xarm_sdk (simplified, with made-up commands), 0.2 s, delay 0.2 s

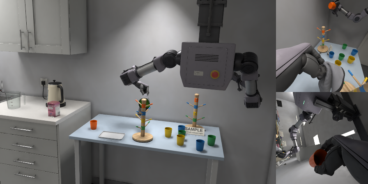R 530 -70 1289, 21 97 -13, -62 23 75, 50, tips 15 13 124, 23 78 125, 5 78 125, -12 43 56, -28 41 50. L 380 474 1097, -42 -38 -82, -69 72 2, 0, tips 17 -33 125, 21 -50 126, 5 -44 125, -12 -43 56, -28 -40 51. Base. Camera -1490 -86 1568, 92 31 -22, 33 -94 3
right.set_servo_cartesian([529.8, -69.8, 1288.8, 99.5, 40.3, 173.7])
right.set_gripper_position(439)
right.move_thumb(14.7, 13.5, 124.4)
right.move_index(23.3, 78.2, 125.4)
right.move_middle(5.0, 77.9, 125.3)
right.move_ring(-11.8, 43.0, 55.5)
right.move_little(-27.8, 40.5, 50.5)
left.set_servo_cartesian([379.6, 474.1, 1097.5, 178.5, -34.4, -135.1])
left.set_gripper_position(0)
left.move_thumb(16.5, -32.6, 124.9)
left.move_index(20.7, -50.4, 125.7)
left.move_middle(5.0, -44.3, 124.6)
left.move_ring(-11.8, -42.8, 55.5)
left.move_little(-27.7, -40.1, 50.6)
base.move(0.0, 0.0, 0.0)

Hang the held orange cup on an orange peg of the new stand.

right.set_servo_cartesian([529.3, -67.4, 1288.4, 99.3, 40.3, 173.6])
right.set_gripper_position(308)
right.move_thumb(17.8, 42.6, 118.3)
right.move_index(22.4, 63.0, 122.5)
right.move_middle(5.0, 63.6, 121.3)
right.move_ring(-11.7, 43.0, 55.4)
right.move_little(-27.6, 40.6, 50.4)
left.set_servo_cartesian([378.9, 476.8, 1098.2, 178.5, -34.3, -135.1])
left.set_gripper_position(2)
left.move_thumb(17.2, -55.4, 116.9)
left.move_index(19.8, -36.6, 119.9)
left.move_middle(5.0, -37.3, 119.7)
left.move_ring(-11.6, -42.5, 55.8)
left.move_little(-27.4, -39.5, 51.1)
base.move(0.9, -57.1, -3.5)
